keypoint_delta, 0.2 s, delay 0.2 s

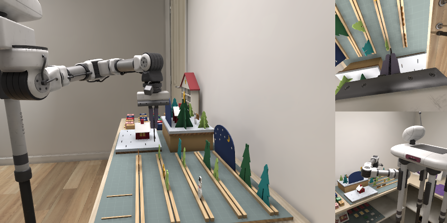R -52 195 821, 1 100 -1, -99 1 -13, 3. Base. Camera 334, 0 17 98, 100 1 0

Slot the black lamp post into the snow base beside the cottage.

R437491583494501500503501501
